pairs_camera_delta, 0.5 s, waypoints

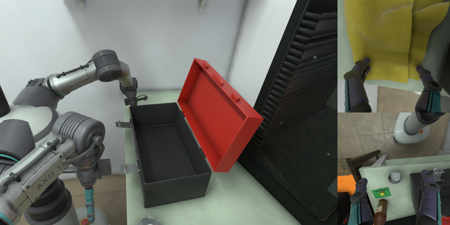R -158 174 454, -6 82 57, -18 -57 80, 83, tips 0 -50 96, 8 49 97, -8 49 97. L -160 8 1045, 6 75 66, 20 64 -74, 75, tips 0 43 96, 8 -43 97, -8 -43 97. Camera 634, 6 -82 -57

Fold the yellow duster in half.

R: position x=+0 y=+0 z=+0 thumb thumb_x=+0 thumb_y=+0 thumb_z=+0 index index_x=+0 index_y=+0 index_z=+0 middle middle_x=+0 middle_y=+0 middle_z=+0 | L: position x=+1 y=+5 z=-5 rotation rx=+0.4 ry=-0.9 rz=-0.2 grip=-15 thumb thumb_x=+0 thumb_y=-6 thumb_z=+0 index index_x=+0 index_y=+9 index_z=+0 middle middle_x=+0 middle_y=+9 middle_z=+0
